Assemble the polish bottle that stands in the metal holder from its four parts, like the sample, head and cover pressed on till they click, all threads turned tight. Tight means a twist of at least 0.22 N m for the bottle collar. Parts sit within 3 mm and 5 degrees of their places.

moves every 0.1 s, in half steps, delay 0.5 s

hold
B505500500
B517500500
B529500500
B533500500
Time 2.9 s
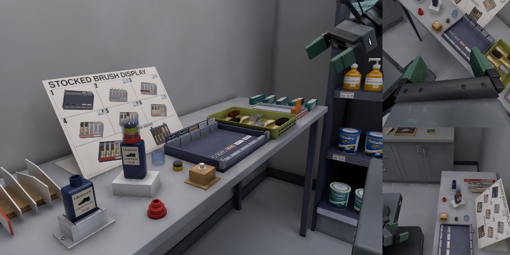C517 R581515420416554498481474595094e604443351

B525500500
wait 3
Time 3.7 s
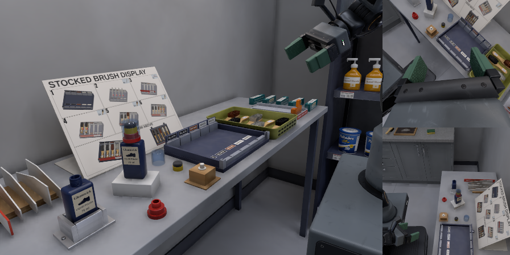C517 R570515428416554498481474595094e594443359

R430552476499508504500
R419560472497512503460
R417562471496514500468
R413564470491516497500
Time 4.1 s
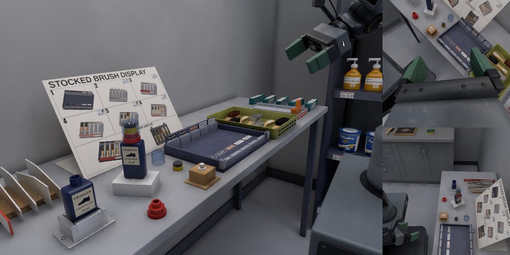C517 R569516427416554498481474595094e594443359

R415564471487518495500
R416564469485520490500
R416566469482520485500
R416566469482520479500
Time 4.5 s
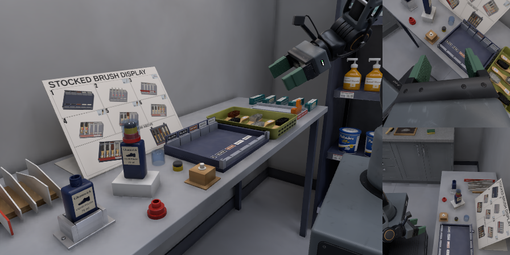C517 R553527422415553503488476596069e592443358

R417566470482518474500
R418566468483516472500
R418566468484514473500
R424562470490512475500
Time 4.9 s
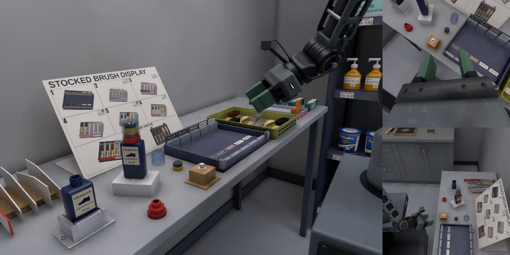C517 R535541415419558508500486599050e588443361

R435554474493510478500
R454542481495506485500
R474530490
R490516498
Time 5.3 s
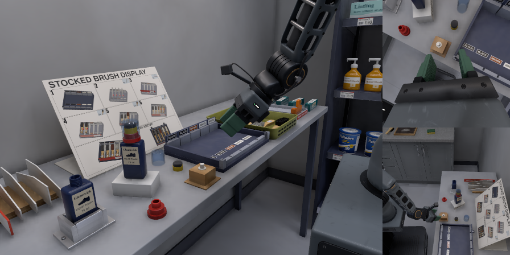C517 R518555408433574509511497599050e578446366

R496506499500500500500
hold
hold
hold
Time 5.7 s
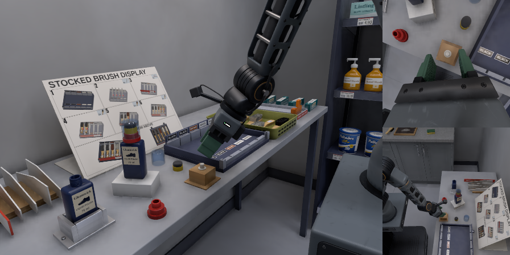C517 R506566403444583509516500599050e565450370

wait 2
R495508502500500500476
R490516505
R483526506
R478530507
R483528505
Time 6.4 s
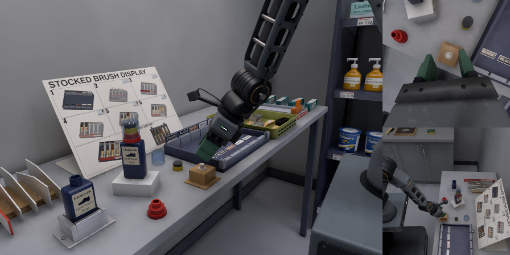C517 R505567403444583509516500599050e563451371

R490520503
hold
R500502500
hold
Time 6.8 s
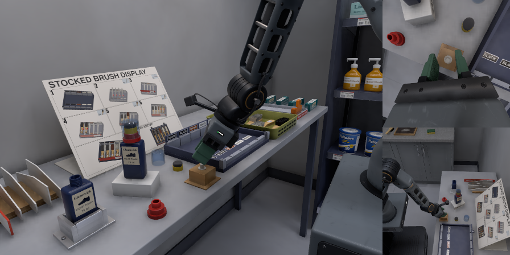C517 R503571404444583509517500599032e560454373

hold
R500500500500500500482
hold
hold
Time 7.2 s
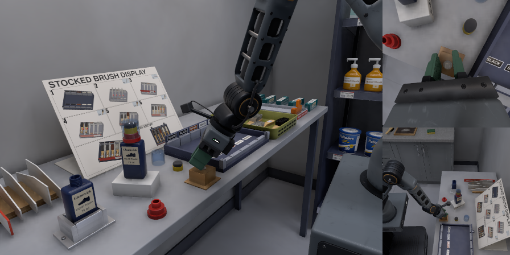C517 R501575404444583509516500599026e556457376

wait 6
R500500500500500500495
hold
hold
R500498500
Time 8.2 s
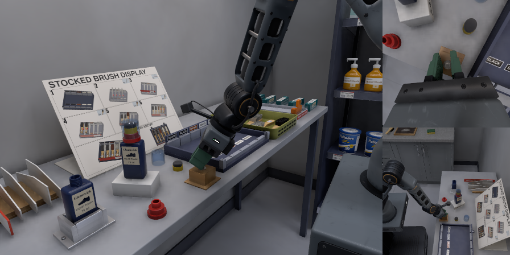C517 R501575404444583509516500599016e556457376

R500484500
R500466500
R496440494500498500500
R488422487498496499500
R467420473498494499500
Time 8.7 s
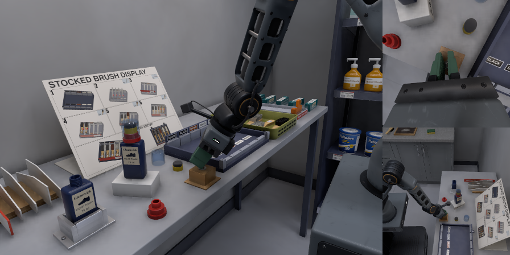C517 R501575404444583509516500599010e556457376

R448428457500490500500
R431440445500488500500
R425450438498486499500
R422458435498484499500
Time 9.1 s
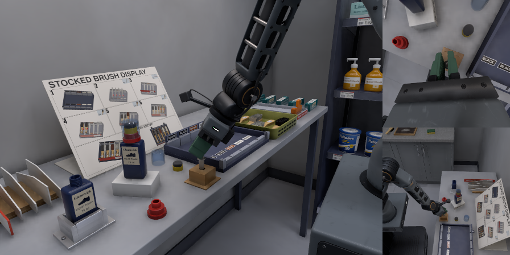C517 R500565403444582509516500599010e560453372

R420464434500484500500
R418470433500484500500
R417476431498484499500
R415480430498484499500
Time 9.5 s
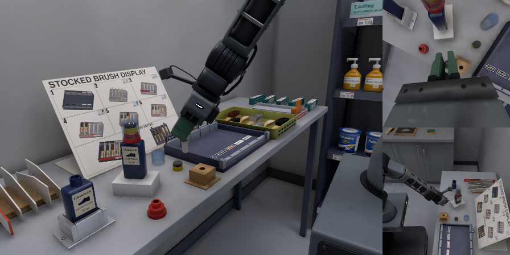C517 R488551394444583505508500600010e566448362

R416484433499486502500
R423490437499490502500
R433498445499492502500
R453506461
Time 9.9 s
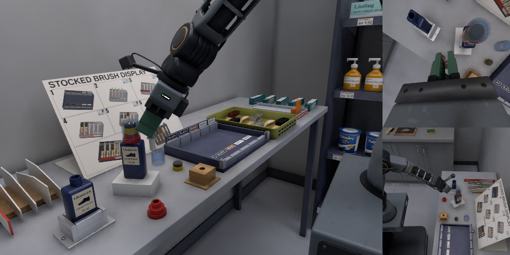C517 R471544379444583498496500600010e561448357

R474510478498498499500
R490508492
R496504499
hold
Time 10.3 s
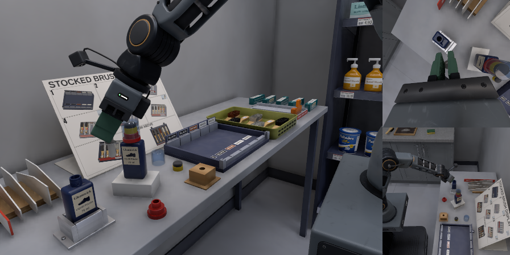C517 R454541365444583493487500599010e552452354

hold
hold
hold
hold
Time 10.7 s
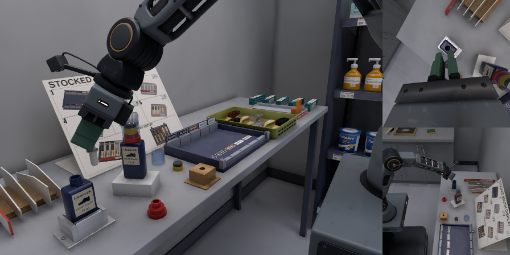C517 R449542361444583491485501599010e547455353

R492500499
R482500498
R468504495
R460508494502498501500
R463512495
R475516497
R487518500
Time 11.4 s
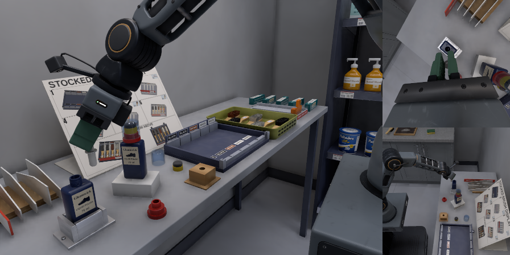C517 R448543361445583491486501599010e546456353

R496520500
R500522500
R502524501
R500526500
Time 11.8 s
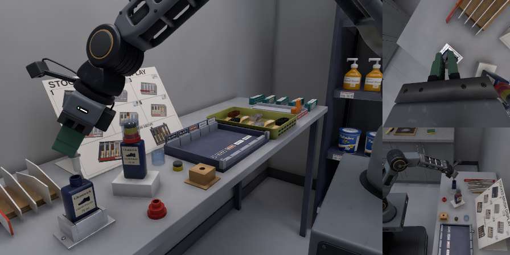C517 R440545360445583491485500599010e541460353

R500528500
R500524500
R500514500
R500506500
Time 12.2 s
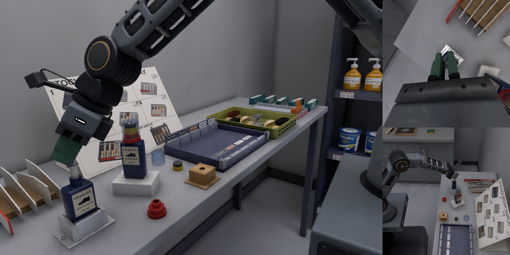C517 R439549359444583491485500599010e538462353

hold
hold
R500502500500500500540
R500500500500500500540
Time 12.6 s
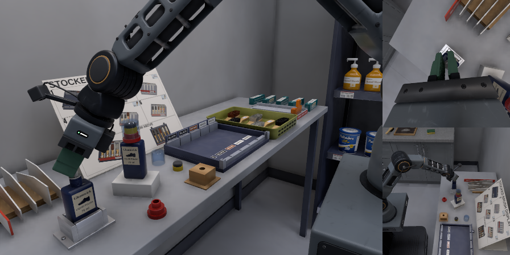C517 R439554359444583491485500599010e536464354

R500500500500500500540
R500498500500500500540
R500498500500500500540
R500496500500500500538
R502494501
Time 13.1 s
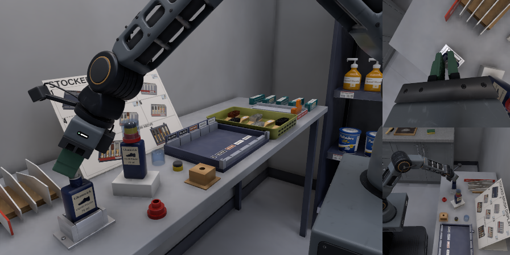C517 R439554359444582491485500599010e536464354

R504490501
R506484502501498498500
R512478502505494498500
R526484505514478497500
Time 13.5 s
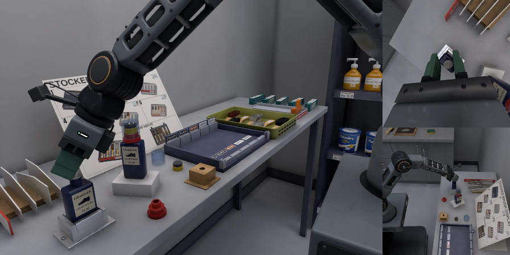C517 R439554359444582491485500599033e536464354

R539496510524460494500
R545512512531446490500
R545522510534438489500
R541526509534434489500
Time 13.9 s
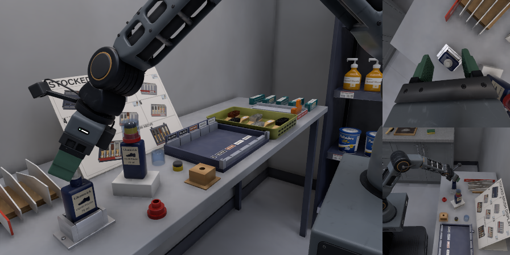C517 R440552360444583491484500599062e537463354

R539526510534432489500
R536524511532430488500
R535524509530430488500
R533526508528430487500
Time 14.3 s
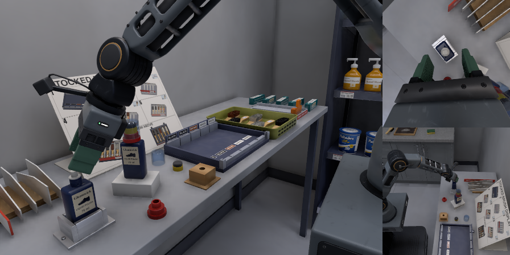C517 R447551361450586491459486590062e541460354

R533526508526430486500
R533526510523430485500
R533526510520428486500
R533526510520428486500
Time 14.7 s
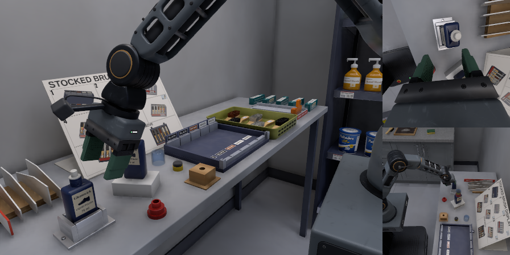C517 R456556364462592491420472553062e541460355

R534526511518428485500
R536528511514428484500
R538532512513428483500
R539534510510434485500
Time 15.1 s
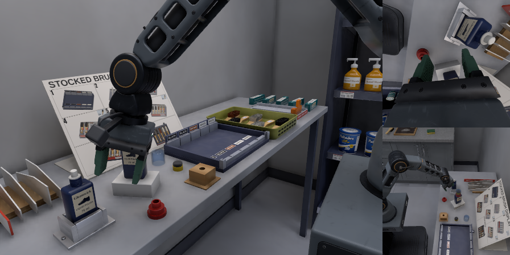C517 R463562365475597493403475500062e540461356

R535532509507444488500
R527528508505462491500
R515522506504480495500
R508514503501492498500
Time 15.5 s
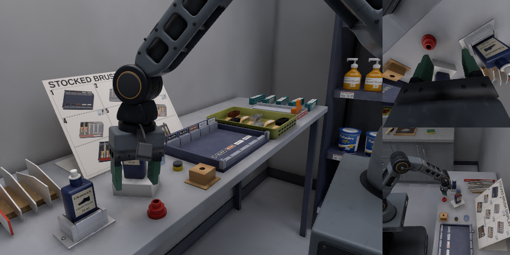C517 R470568368489599496416488448062e538463357

hold
R500500500500500500500
hold
hold
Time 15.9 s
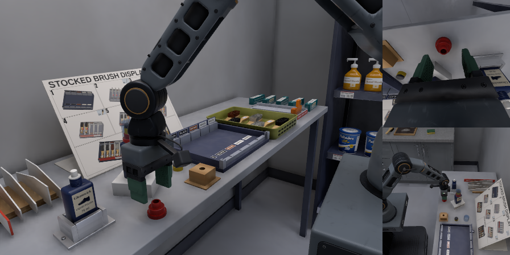C517 R477574370499600499443499418062e536464357

hold
hold
R500508500500500500494
R500518500
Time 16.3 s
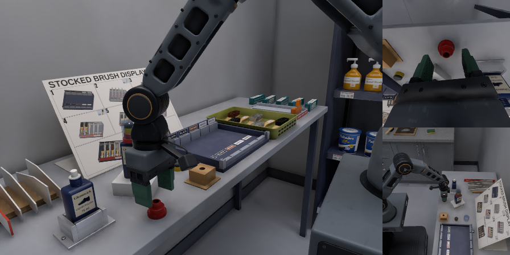C517 R478576370500600500446500416062e536465358

R499532502
R499540502
R500542500
R500534500
R498522499
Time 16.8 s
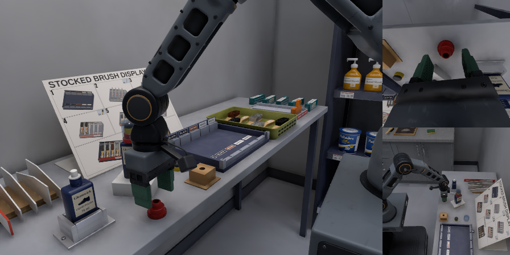C517 R478577370500600500446500416062e535466358

R500514500
R500506500
hold
hold
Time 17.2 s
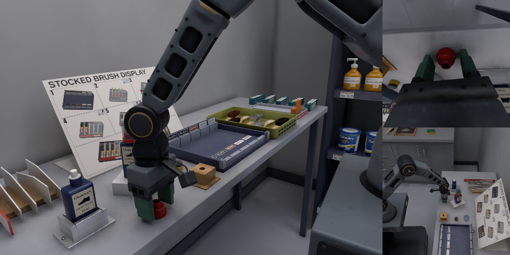C517 R478586370500600500446500416056e532470359

R500506500500500500473
hold
hold
hold
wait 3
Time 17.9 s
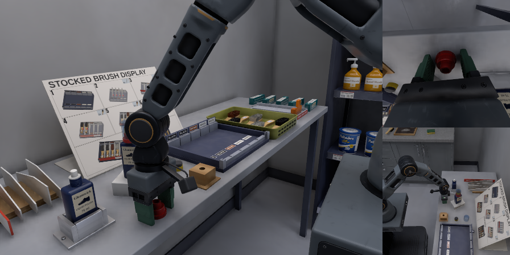C517 R478587370500600500446500416056e530472359

hold
R500498500500498500500
R500484500500494500500
R498464499500478500500
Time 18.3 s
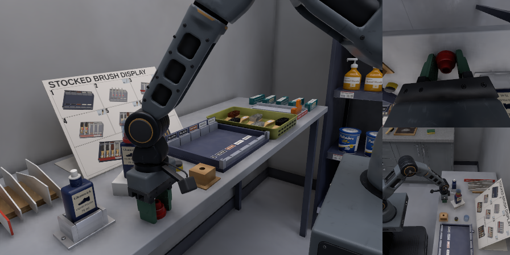C517 R478587370500600500446500416040e530472359

R496448499500452500500
R492446497500432500500
R491452497500424500500
R487456495500422500500
R485460494500420500500
R484464492501420498500
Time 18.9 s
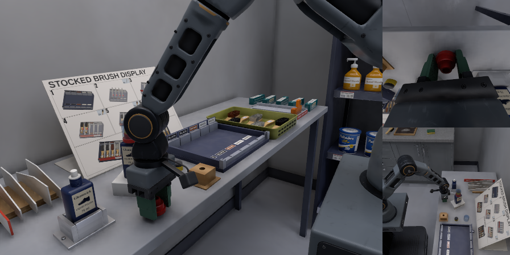C517 R478584370500600500452500412039e532470359

R481466493500420500500
R481468493500420500500
R482472491500420500500
R480474491500420500500
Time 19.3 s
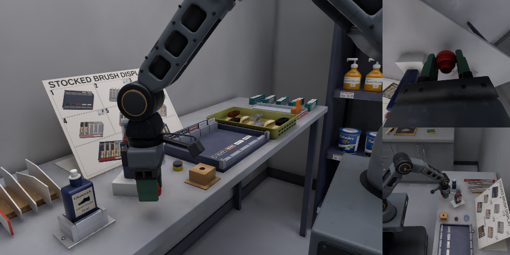C517 R476573369500600500504500400039e536465357

R477474492500420500500
R477474492500420500500
R478474490500420500500
R476476489500420500500
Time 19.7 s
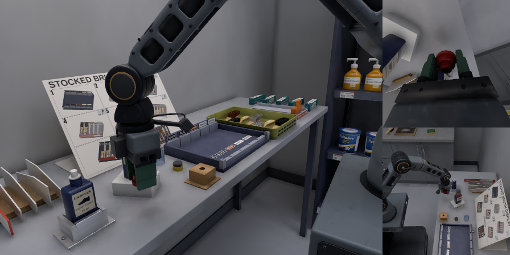C517 R472566368500600500559500419039e537463356

R474478488500420500500
R472478490500420500500
R470476489500420500500
R469478486500420500500
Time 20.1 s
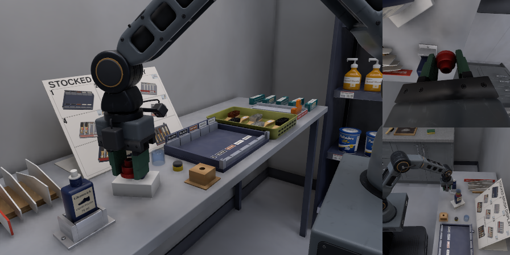C517 R467560366500600500594500467039e537463354

R465480485500420500500
R461480484500424500500
R459484483500430500500
R463494484500446500500
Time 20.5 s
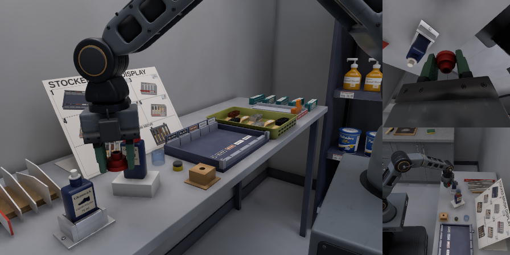C517 R462555363500600500597500525039e536464353

R474506488499468502500
R487508495499486502500
R496504499
R498502499500498500500
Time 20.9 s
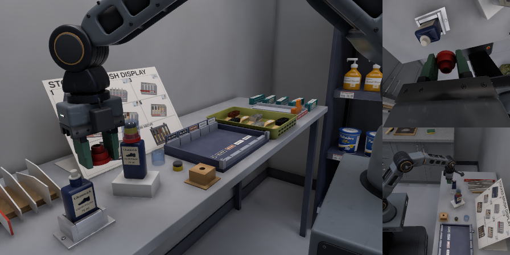C517 R455550360500600500567499574039e532468352

hold
hold
hold
hold
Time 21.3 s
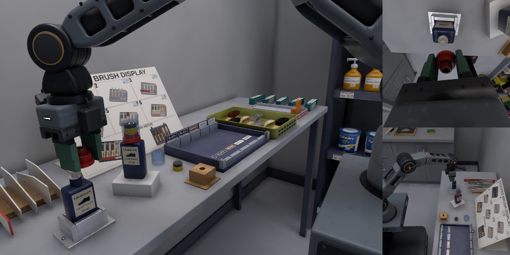C517 R449551357500600500544500590039e529472351

hold
R494500504
R486502508
R479512511
R474520512
R482524508
R490524505
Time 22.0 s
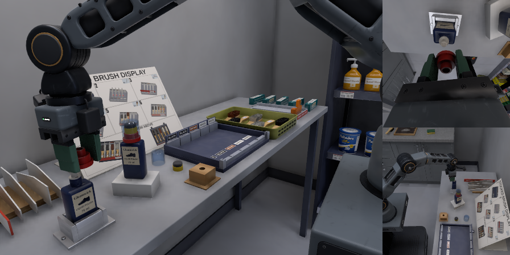C517 R449551357500600500543500590039e528472351

R497520501500500500500
R500516500
R500512500
R500510500
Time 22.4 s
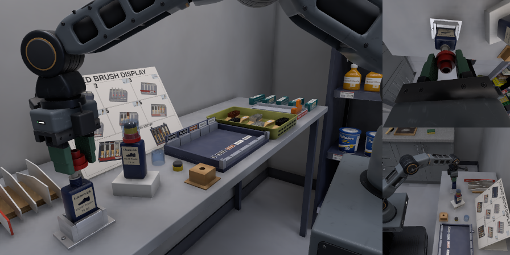C517 R445553359500600500543500590039e525477352

hold
hold
hold
R500502500
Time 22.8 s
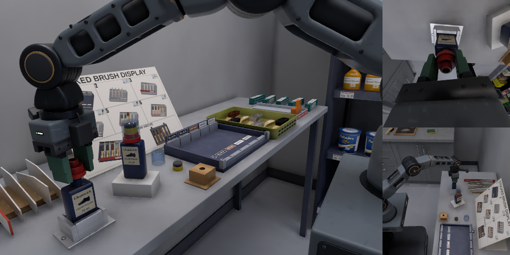C517 R443557360500600500543500590039e523480352

R500504500
R500506500
R500504500500506500500
R500504500500530500500
R500504500500558500500
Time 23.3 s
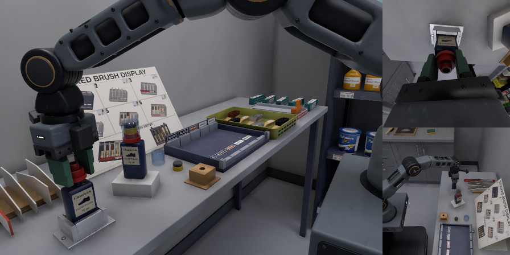C517 R443559360500600500543500590039e523481352

R500504500500586500500
R500504500500606500500
R500504500500616500500
R500504500500616500500
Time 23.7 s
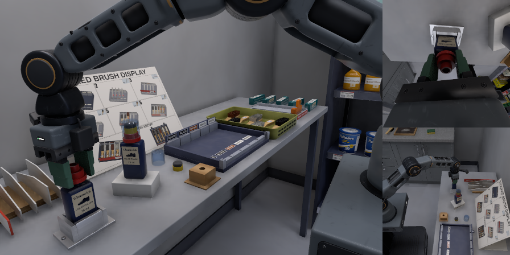C517 R443560360500600500545500589039e523481352

R500504500500616500500
R498504499500618500500
R500504500500618500500
R500504500500618500500
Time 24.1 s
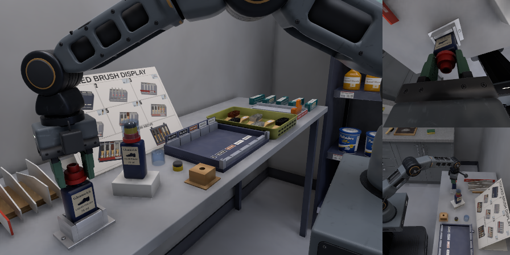C517 R443560360500600500586500550039e523481352

R500504500500618500500
R499504502500618500500
R499504502500618500500
R499504502500618500500
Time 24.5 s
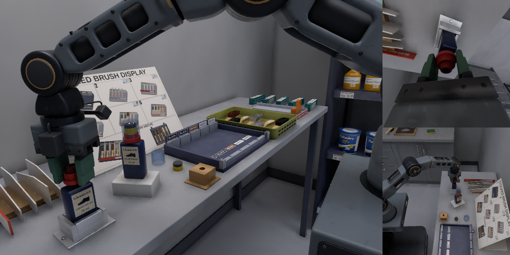C517 R443560360500600500595500468039e522481352

R500504500500616500500
R500504500500616500500
R500504500500618500500
R500504500500618500500
